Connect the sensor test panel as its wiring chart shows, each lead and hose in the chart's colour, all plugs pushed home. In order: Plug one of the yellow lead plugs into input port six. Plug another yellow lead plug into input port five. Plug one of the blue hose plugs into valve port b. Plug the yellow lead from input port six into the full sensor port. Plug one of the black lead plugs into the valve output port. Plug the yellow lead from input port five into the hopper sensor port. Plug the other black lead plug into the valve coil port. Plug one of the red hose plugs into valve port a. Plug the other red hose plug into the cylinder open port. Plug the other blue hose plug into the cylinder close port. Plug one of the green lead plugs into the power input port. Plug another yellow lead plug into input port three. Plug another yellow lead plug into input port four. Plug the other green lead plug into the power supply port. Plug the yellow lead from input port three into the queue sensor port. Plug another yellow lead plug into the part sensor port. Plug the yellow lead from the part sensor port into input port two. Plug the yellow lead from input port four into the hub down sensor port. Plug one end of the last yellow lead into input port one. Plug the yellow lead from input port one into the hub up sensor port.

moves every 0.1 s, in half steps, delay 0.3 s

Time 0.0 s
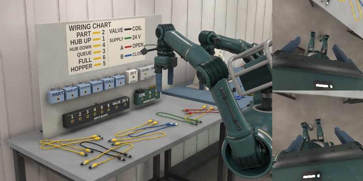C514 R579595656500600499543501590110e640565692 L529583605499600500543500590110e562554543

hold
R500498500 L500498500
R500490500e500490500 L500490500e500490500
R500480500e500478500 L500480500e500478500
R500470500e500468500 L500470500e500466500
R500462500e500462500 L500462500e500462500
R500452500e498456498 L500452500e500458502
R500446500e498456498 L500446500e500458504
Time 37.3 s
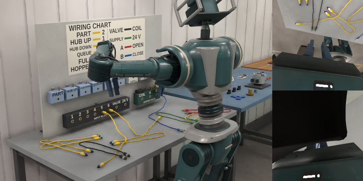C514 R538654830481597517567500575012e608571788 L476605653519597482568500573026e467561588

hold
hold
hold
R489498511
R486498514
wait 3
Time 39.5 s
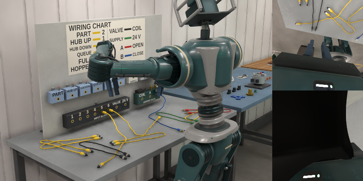C514 R537654831480596518567500574012e608571788 L475605653519597482568500573026e467561588

hold
hold
hold
R502498498500502500500
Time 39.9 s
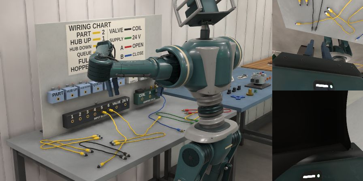C514 R538654831480596518567500574023e608571788 L476605653519597482568500573026e467561588

R514478488500512500500e516476502 Le500500498
R524456469500524500504
R522448432500542500500
R516458399498556500500
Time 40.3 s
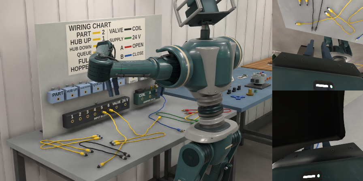C514 R539653830481596519570500572023e610569788 L475605653519597482568500573026e467561588

R500476379498560500500
R487496370498560500500
R478506366498558500500
R476508366500558500500e426494495
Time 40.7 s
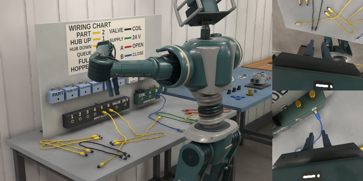C514 R542644811488596524590500543027e616561788 L476605653519597482568500573026e467560588

R478508366500558500500 Le500498498
R479512369498558500500
R480532381498556500500
R486556402498554500500
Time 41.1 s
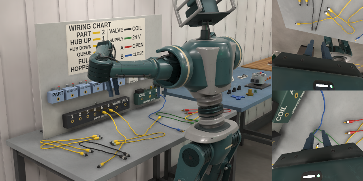C514 R537645783499596527600500503027e602560787 L476605653519597482568500573026e467561588

R491560442498540500500
R498554480500524502500
R502534498500510502500
hold
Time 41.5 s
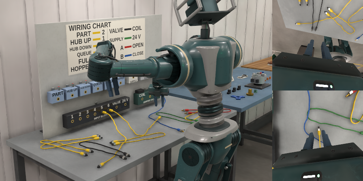C514 R533654763509596525594500467027e585567783 L475605653519597482568500573026e467560588

hold
R500500500
hold
hold
R498518500500502500500
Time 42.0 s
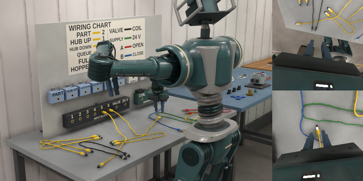C514 R534659763509597524593500463027e584570783 L476605653519597482568500573026e467560588

R496538498500504498500
R498546498
R500542500
R500534500
R500524500
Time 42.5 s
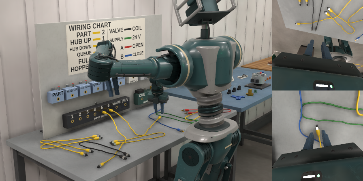C514 R533664763511596524592499461027e582574782 L476605653519597482568500573026e467560588

R500514500
hold
R500504500498500502500
R500504500498500500473
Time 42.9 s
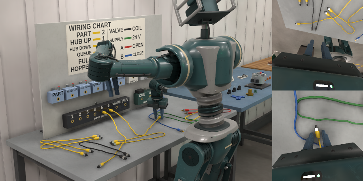C514 R533670763511596524592499461027e581577781 L476605653519597482568500573026e467560588

hold
hold
hold
hold
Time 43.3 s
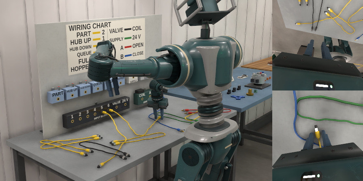C514 R533670763510597524592500461023e581577781 L476605653519597482568500573026e467560588

hold
hold
hold
R502474498500492500500
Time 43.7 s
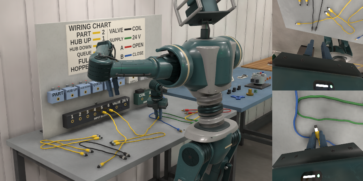C514 R533670763510597524592500461012e581577781 L476605653519597482568500573026e467560588

R498438498500482500500
R478400495500468500500
R459384487500458498500
R429388473500450498500
R408402463500446500500
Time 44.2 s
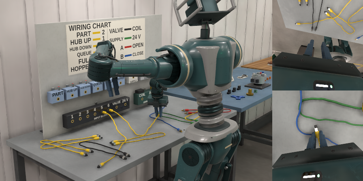C514 R533662763508597525595500469012e583570782 L476605653519597482568500573026e467560588

R396416457502444500500
R391420455502444500500
R389424452500446500500
R389422452500446502500
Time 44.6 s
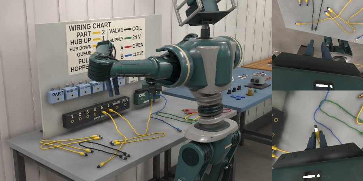C514 R517639757499597526600500506012e575559778 L476605653519597482568500573026e467560588

R390428457500444502500
R391438465500446502500
R403466488502454502500
R414494510502464502500
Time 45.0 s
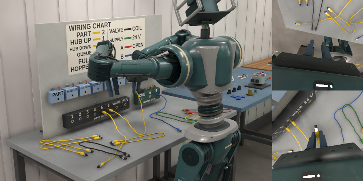C514 R493623748488596524589500545012e562553768 L475605653519597482568500573026e467560588

R434518526500474502500
R456526531500484502500
R479520522502492500500
hold
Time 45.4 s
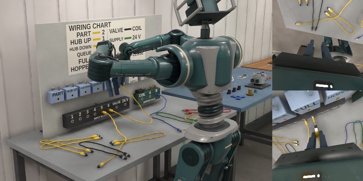C514 R472618747481596519570500571012e553556760 L475605653519597482568500573026e467560588

hold
hold
R500500502
hold
